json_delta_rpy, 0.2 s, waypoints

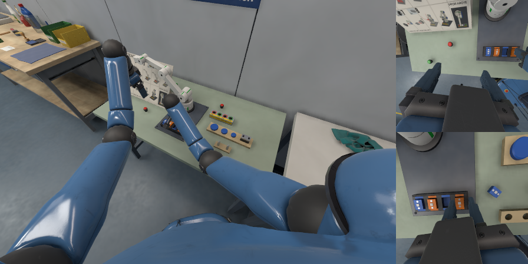R 654 -21 872, 22 -15 -96, -55 -83 1, 31. L 758 177 1069, 32 -2 -95, -75 -62 -24, 94. Base. Camera 103 -13 1507, 59 -11 -80, -19 -98 0

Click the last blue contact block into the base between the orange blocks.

{"right": {"position": {"x": 6.0, "y": -24.7, "z": 4.2}, "rotation": {"roll": 0.1, "pitch": 0.5, "yaw": 8.0}}, "left": {"position": {"x": -11.5, "y": -25.0, "z": -19.1}, "rotation": {"roll": 0.2, "pitch": -0.8, "yaw": 1.0}}, "base": {"forward": -0.3, "left": 0.1, "turn_left": 0.0}}
